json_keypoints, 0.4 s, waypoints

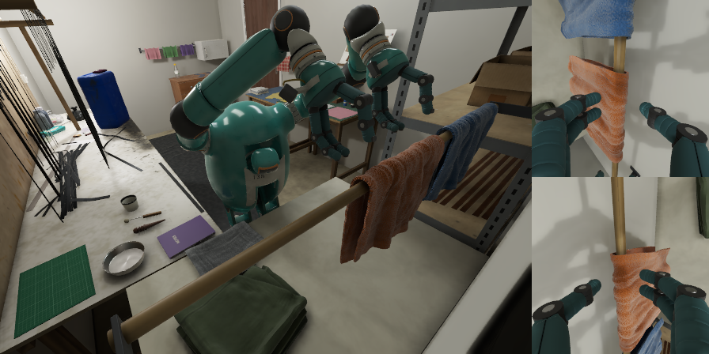R 631 -115 1375, 70 4 -71, -71 -5 -71, 51, tips 0 -35 145, 12 34 146, -12 33 146. L 616 73 1375, 71 -4 -70, 70 5 71, 51, tips 0 35 146, 12 -34 147, -12 -33 147. Base. Camera 876 -425 1554, -73 41 -54, 52 85 -5
{"right": {"points": [546.5, -120.2, 1459.9, 656.2, -113.1, 1400.0, 606.0, -116.9, 1349.8], "thumb": [0.0, -34.7, 145.2], "index": [11.5, 33.6, 146.5], "middle": [-11.5, 33.4, 146.3]}, "left": {"points": [530.3, 77.6, 1459.5, 640.8, 74.7, 1400.7, 590.9, 70.9, 1350.2], "thumb": [0.0, 34.7, 145.6], "index": [11.5, -33.6, 146.6], "middle": [-11.5, -33.4, 146.6]}, "base": [0.0, 0.0, 0.000]}

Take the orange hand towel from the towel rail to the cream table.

{"right": {"points": [549.8, -119.7, 1458.1, 659.3, -112.7, 1397.8, 609.0, -116.5, 1347.8], "thumb": [0.0, -35.0, 145.2], "middle": [-11.5, 33.7, 146.4]}, "left": {"points": [534.5, 78.5, 1457.5, 644.6, 75.7, 1398.1, 594.4, 72.0, 1347.7], "thumb": [0.0, 34.7, 145.7], "middle": [-11.5, -33.7, 146.7]}, "base": [0.7, -0.2, -0.001]}
